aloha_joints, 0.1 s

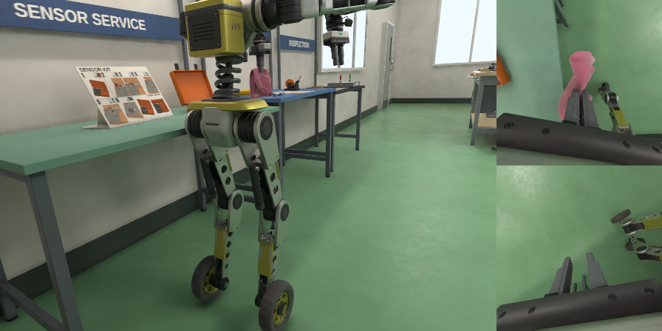R joints 98 52 -94 108 -87 100 -16, 414 -252 1045, -5 -16 -99, -94 33 0, 25. L joints 83 39 -76 103 -93 101 49, 438 153 1034, 0 0 -100, -24 -97 0, 3. Torso joints 462. Base. Camera -926 -726 1011, 78 56 -28, 57 -82 -5
[1.450, 0.682, -1.327, 1.790, -1.621, 1.756, 0.854, 0.03, 1.714, 0.912, -1.635, 1.881, -1.520, 1.750, -0.273, 0.23, 0.462, 0.000, 0.000, 0.000]

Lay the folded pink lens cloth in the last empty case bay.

[1.449, 0.682, -1.327, 1.787, -1.620, 1.757, 0.851, 0.00, 1.714, 0.911, -1.636, 1.878, -1.520, 1.750, -0.274, 0.23, 0.462, 0.050, 0.000, -0.001]
